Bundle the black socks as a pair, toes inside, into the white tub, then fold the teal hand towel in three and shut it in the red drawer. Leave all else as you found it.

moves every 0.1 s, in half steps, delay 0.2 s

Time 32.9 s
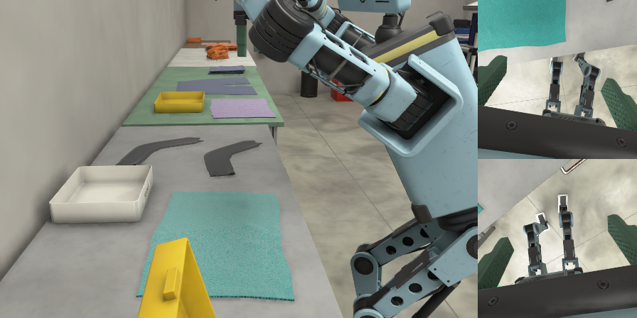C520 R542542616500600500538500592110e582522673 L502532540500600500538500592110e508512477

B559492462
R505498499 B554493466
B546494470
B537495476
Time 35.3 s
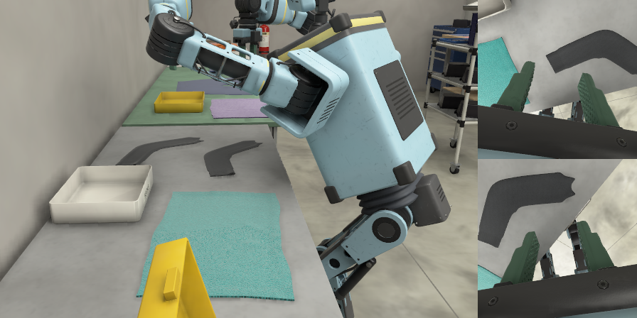C520 R507562658500600499566500575037e571523699 L453554591501600500546499589037e460523519

R441580522499518502500 L438590515503488499500
R442580520501516503500 L441588514502488501500e490536510
R442580520501516503500 L443590515502488501500e491534511
R442578520499516502500 L440588516502488501500
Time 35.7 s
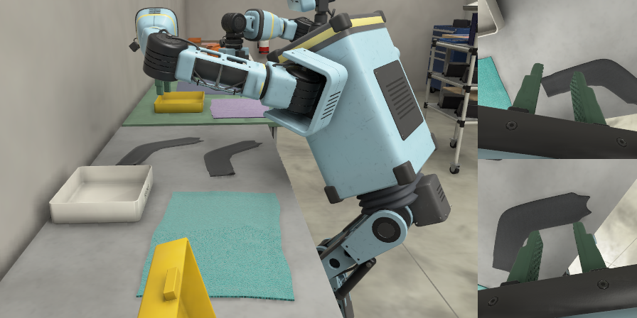C520 R494579663499600499575501566037e563532698 L440574594501600502537498593033e457533520

R441578522499518502500 L440588516502486501500
R441580522499518502500 L442592517502486501500
R441580522500516504500 L442590517502488501500
R442578520500516504500 L442588517503488499500
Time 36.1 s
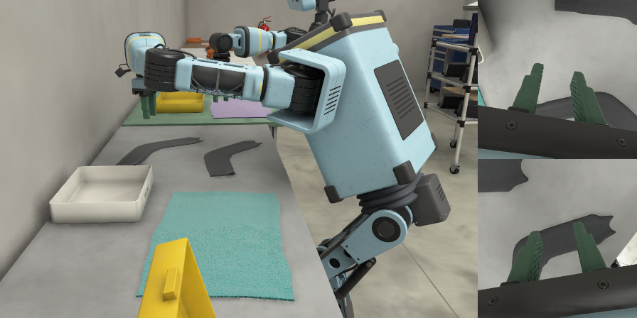C520 R481597667499600498583502556037e555541695 L427594598501600502527497596033e455542526

R444578521499516502500 L442588517504488500500
R445574519499516502500 L444584516503488502500
R457558515501512503500 L456564512502490501500
R472538509501508503500 L472542509502494501500
